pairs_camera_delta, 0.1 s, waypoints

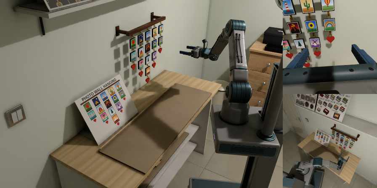R 322 -329 1973, -84 -24 49, 55 -43 72, 110. Base. Camera 1061, -1 -86 -50

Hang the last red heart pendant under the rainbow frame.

done
